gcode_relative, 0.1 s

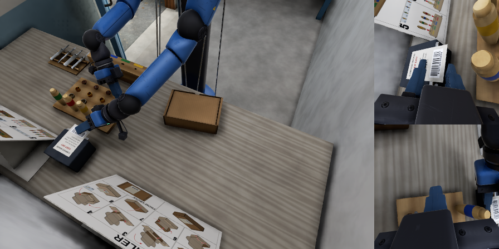R 454 -103 102, 43 48 -76, 88 -1 48, 0. L 618 -156 94, 44 -75 -50, -70 6 -71, 37. Base. Camera 834 348 770, -47 -20 -86, -37 93 -1

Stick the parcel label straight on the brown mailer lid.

T1 G91 G1 X0.0 Y0.0 Z0.0 A0.0 B0.0 C0.0 S0.7
T2 G91 G1 X0.0 Y0.0 Z0.0 A0.0 B0.0 C0.0 S34.2
